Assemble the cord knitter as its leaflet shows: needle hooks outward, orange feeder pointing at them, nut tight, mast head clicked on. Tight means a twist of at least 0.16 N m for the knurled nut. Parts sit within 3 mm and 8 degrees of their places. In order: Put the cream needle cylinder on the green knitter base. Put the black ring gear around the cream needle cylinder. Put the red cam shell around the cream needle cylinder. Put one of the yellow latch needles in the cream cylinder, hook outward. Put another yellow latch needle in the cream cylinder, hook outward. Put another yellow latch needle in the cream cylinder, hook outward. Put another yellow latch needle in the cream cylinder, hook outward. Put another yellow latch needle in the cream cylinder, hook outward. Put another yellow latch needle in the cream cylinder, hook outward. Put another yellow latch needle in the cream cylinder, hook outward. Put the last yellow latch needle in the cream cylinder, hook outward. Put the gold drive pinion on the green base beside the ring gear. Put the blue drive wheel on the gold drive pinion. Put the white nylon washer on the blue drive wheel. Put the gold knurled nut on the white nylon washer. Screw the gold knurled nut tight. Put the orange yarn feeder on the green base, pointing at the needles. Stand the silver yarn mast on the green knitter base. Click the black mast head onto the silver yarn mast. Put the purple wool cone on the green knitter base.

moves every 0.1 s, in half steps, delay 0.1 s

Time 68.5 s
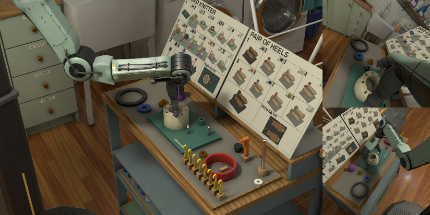C534 R499768652501600500491500600115t519489648i527624649m505623650r484624645e421712632

hold
hold
hold
R502500499
R501500497 B500500501
B500500502
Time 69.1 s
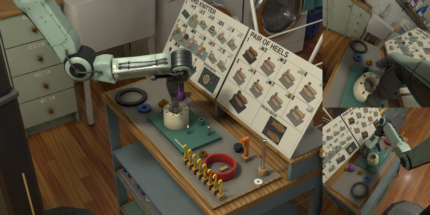C534 R499766652500600500491500600115t519489648i527624649m505623650r484624645e421712631

R499500498 B500500503
R501500497 B500500504
R500500496 B500500505
R502500495500502500500 B500500505
R503500492 B500500506
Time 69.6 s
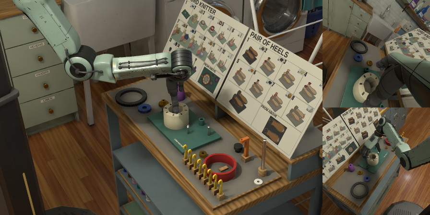C534 R499766653500600500490500600115t519489648i527624649m505623650r484624645e421712632

R502500490500502500500 B500500507
R502500490500502500500 B500500508
R502500487500504500500 B500500509
R503500485 B500500510
R503500485500504500500 B500500511
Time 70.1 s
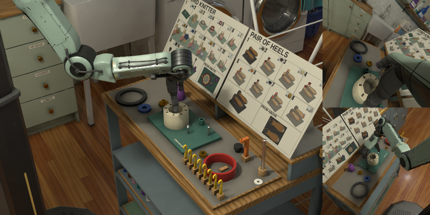C534 R498766654500600501489499599115t519489648i527624649m505623650r484624645e421712632

R504498482 B500500511
R503498480500504500500 B500500512
R505500479500504500500 B500500513
R505500479500504500500 B500500514
R506500477500506500500 B500500514
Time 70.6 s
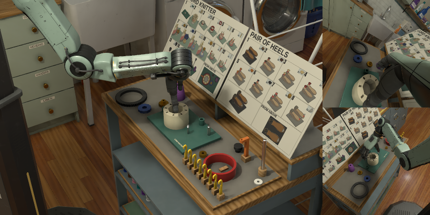C534 R498766655500600501488499599115t519489648i527624649m505623650r484624645e421711633

R507500474499506498500 B500500515
R506500472499506498500 B500500516
R506498472500506500500 B500500517
R507500471498506501500 B500500517
R507500471498506501500 B500500518
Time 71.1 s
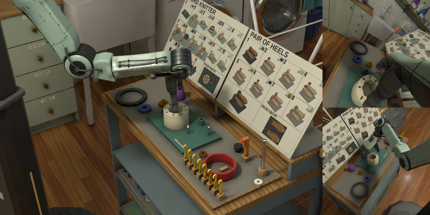C534 R498766656500600501488500599115t519489648i527624649m505623650r484624645e421711634

R506500469500506500500 B500500518
R507500467500508500500 B500500519
R506500465500508500500 B500500520
R508500464500508500500 B500500521
R508500464500508500500 B500500521
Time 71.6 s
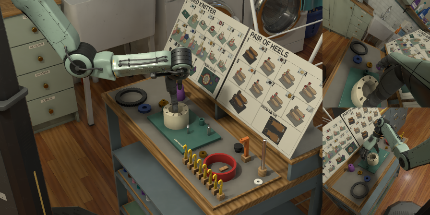C534 R498766657500600501488499599115t519489648i527624649m505623650r484624645e421710634

R508500464500508500500 B500500521
R509500461499508498500 B500500521
R510498459497508499500 B500500522
R509498461498508501500 B500500523
R509500461500508500500 B500500523
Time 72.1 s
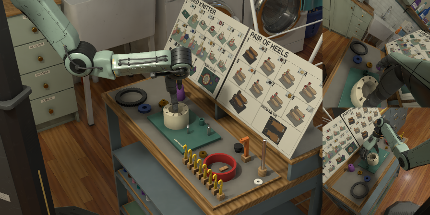C534 R498766657500600501487499599115t519489648i527624649m505623650r484624645e421709635

R510500459500508500500 B500500523
R511500456500510500500 B500500523
R509500457500510500500 B500500524
R509500457498510501500 B500500524
R509500457497510499500 B500500524
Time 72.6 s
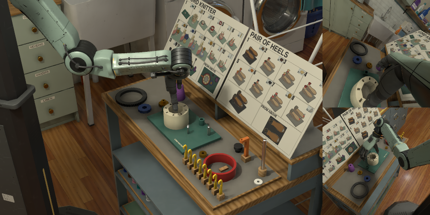C534 R498766657500600501487499599115t519489648i527624649m505623650r484624645e421708635

R511500456499508498500 B500500524
R511500456500508500500 B500500525
R511498456500510500500 B500500525
R510500454500510500500 B500500525
R510500454500510500500 B500500525
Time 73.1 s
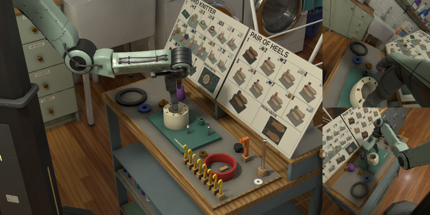C534 R498766658500600501487499599115t519489648i527624649m505623650r484624645e421707636

R510500454498510501500 B500500525
R510500454498510501500 B500500525
R511500453499510498500 B500500525
R511498453499510498500 B500500525
R511498453500510500500 B500500524
